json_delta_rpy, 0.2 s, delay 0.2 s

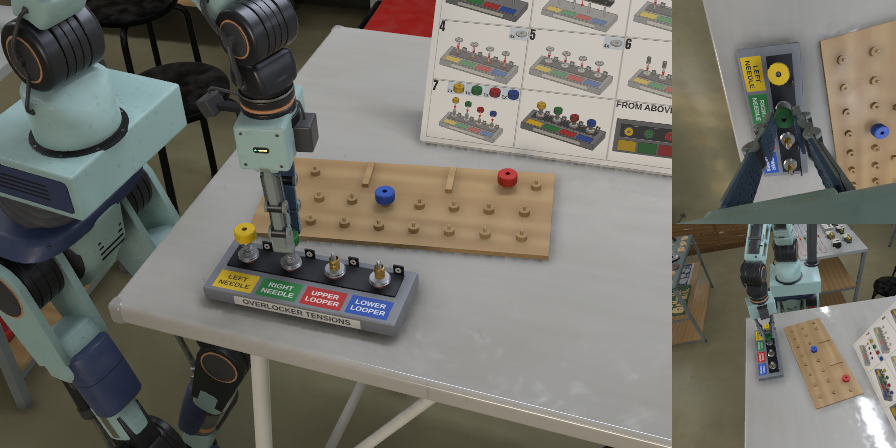R 449 -99 91, 0 0 -100, -28 96 0, 25. Base. Camera 1003 -885 870, -40 66 -63, 88 46 -8

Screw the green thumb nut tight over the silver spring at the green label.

{"arm": {"position": {"x": 0.4, "y": 0.1, "z": -0.1}, "rotation": {"roll": -0.1, "pitch": 0.0, "yaw": -23.5}, "grip": 0.11}}
